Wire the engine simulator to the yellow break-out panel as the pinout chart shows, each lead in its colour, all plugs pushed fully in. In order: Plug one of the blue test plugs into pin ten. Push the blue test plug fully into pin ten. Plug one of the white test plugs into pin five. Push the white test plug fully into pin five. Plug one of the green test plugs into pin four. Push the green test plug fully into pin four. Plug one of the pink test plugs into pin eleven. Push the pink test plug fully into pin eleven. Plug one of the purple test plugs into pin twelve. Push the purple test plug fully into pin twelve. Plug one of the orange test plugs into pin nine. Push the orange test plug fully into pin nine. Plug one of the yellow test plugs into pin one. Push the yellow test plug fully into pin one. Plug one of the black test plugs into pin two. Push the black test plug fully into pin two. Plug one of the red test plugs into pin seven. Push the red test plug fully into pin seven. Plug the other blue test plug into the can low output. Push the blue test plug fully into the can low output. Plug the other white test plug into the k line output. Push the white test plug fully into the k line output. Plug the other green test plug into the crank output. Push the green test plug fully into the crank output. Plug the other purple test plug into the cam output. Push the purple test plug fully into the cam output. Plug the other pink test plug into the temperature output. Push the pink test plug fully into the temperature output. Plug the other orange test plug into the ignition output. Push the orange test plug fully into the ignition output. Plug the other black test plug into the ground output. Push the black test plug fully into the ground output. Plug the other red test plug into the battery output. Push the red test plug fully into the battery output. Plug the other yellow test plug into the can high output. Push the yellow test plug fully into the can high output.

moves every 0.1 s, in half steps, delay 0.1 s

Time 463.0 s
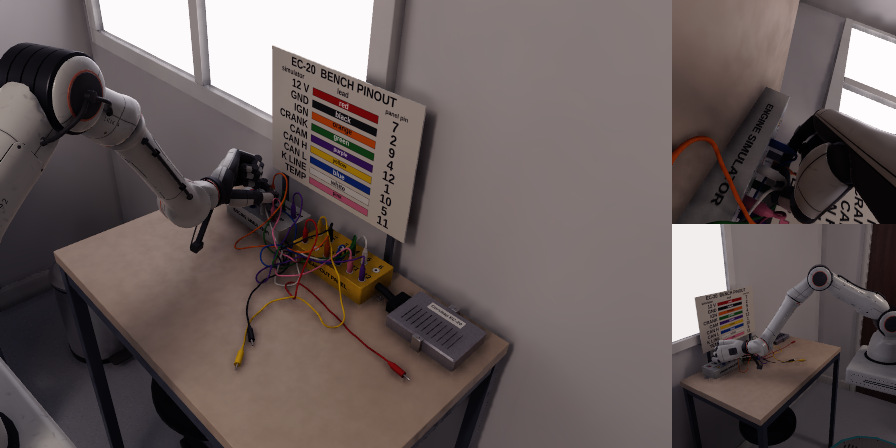C534 R474672535586529541457500590000t524554654i526579656m509564589r486561579l469559572e416568417

R502508498t502518491i503483490
R502508498t503521489i504480488
Rt503523487i502477486
R497510496t505525485i503475484
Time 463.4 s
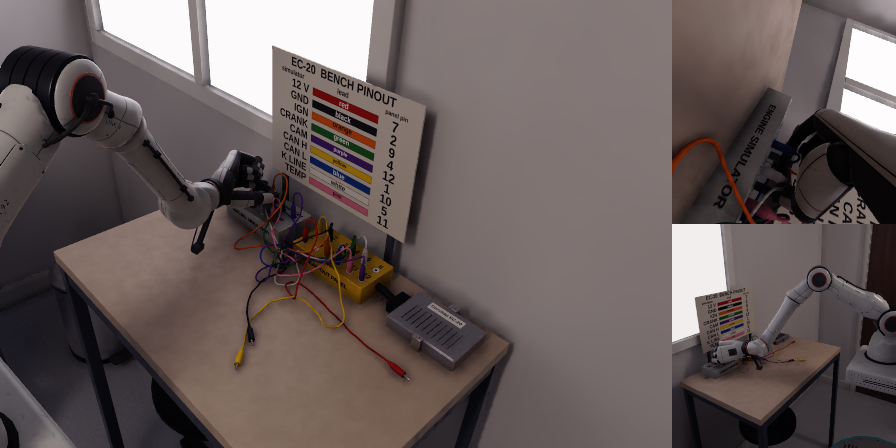C534 R474673535586529541457500590000t523555654i527580657m509564589r486561579l469559572e416569417

R497508494
R498508492i505474483
R500508492
R503508493
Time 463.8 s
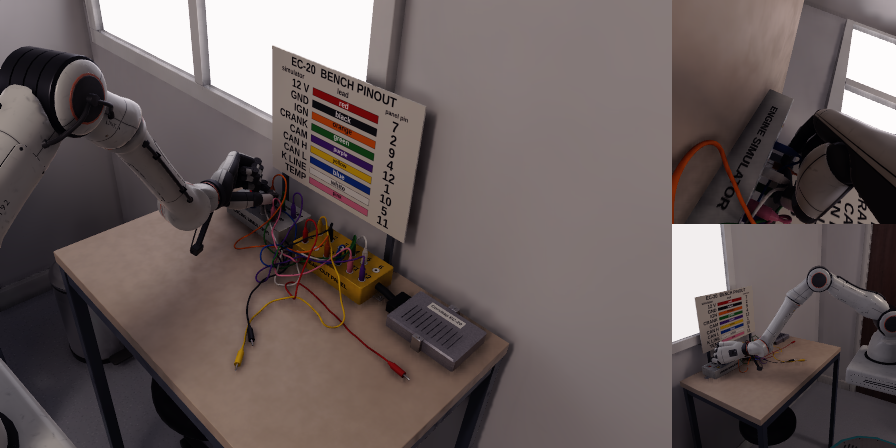C534 R474673535586529541457500590000t522555654i526580657m509564589r486561579l469559572e416569417

hold
R501508496
hold
hold
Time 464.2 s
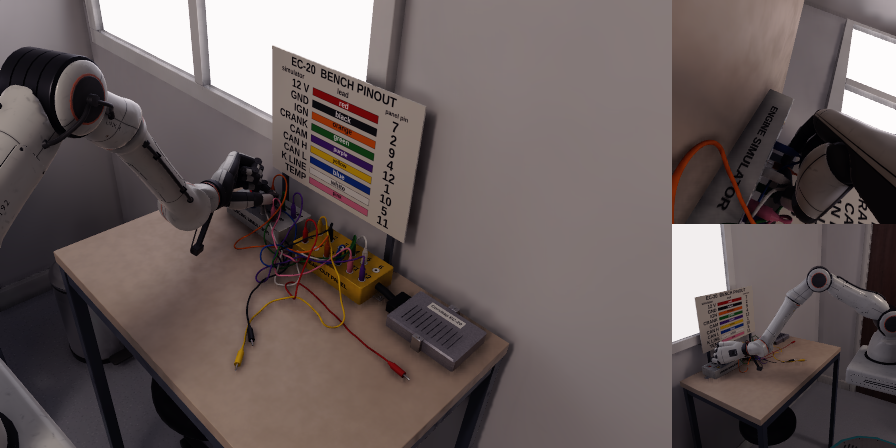C534 R474673535586530541457500590000t522555654i526580657m509564589r486561579l469559572e416569417

R503508495
R506508497500500500500
R502508498
R497510496
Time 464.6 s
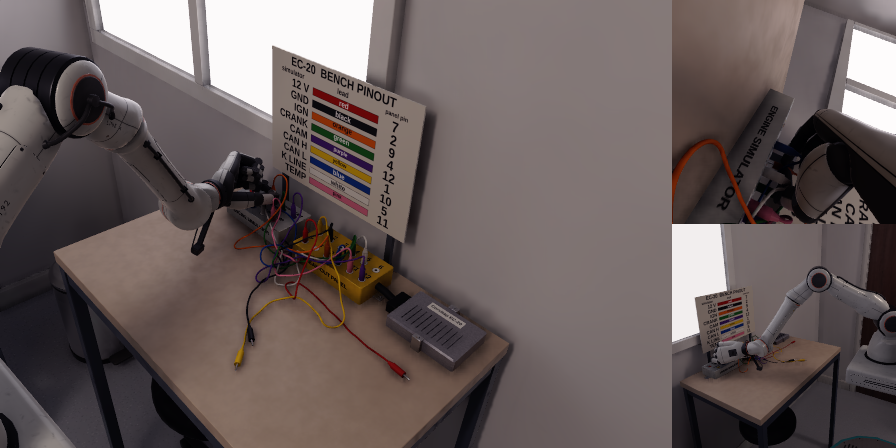C534 R474674536586530541457500590000t522555654i526580657m509564589r486561579l469559572e416569417

R497510494
R496512491
R500512490
R502512489
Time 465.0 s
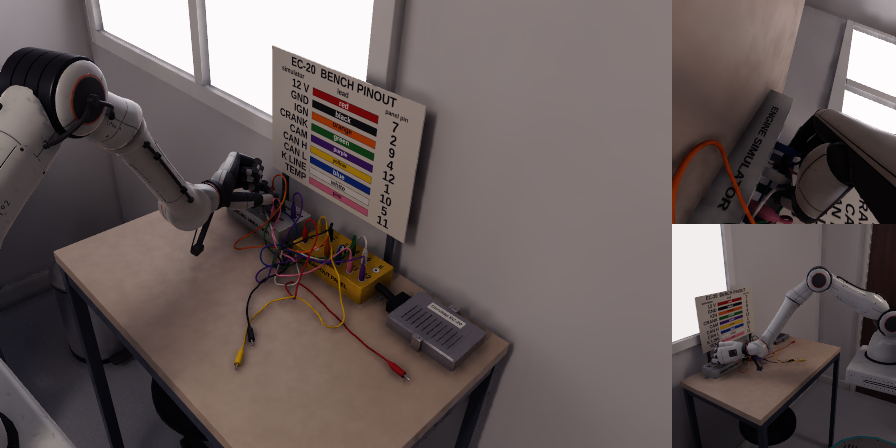C534 R474674535586530542456500590000t522556654i526580658m509564589r486561579l469559572e416569417

R503512493
R501512496
hold
hold
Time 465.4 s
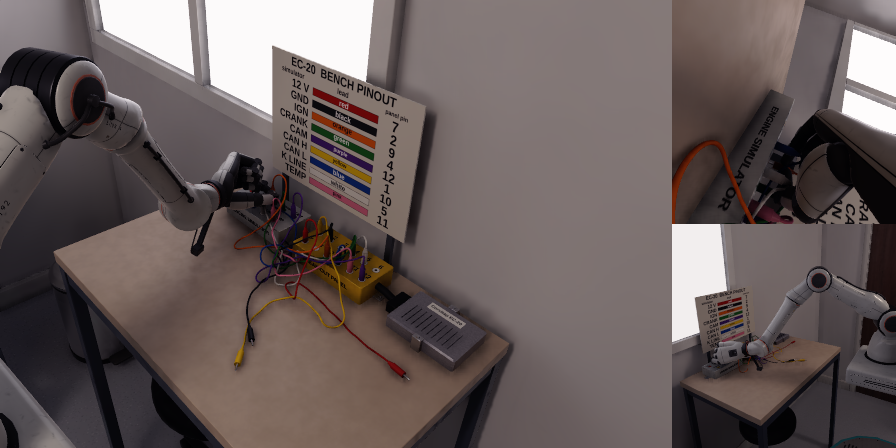C534 R474674535586530541457500590000t522556654i526580658m509564589r486561579l469559572e416570417

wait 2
R501506496t507525486i506475483
R502500498500500500500t505517491i504482489m500499504r500499502l501499502
R502498498t503503497i501495495m500497510r500497509l501498505
R502498498500500502500t503495500i500503499m500499510r500498509l501497511
R504490499498500511500t503494501i500505500m500500507r500499506l501498506
